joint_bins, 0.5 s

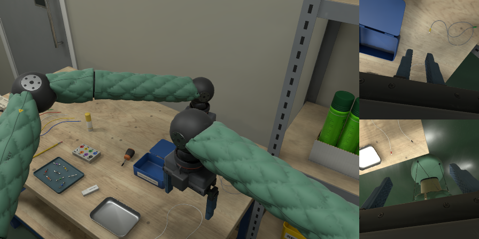R joints 119 30 -83 115 122 -98 90, 544 15 344, 0 0 -100, 0 -100 0, 110. L joints 124 34 -124 84 119 -81 51, 886 235 195, -1 0 -100, 22 -98 -1, 25. Torso joints 530. Camera 144 -273 940, 63 50 -59, 63 -77 2

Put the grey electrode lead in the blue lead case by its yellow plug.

128 128 128 128 128 128 128 255 116 117 127 121 126 138 131 59 128
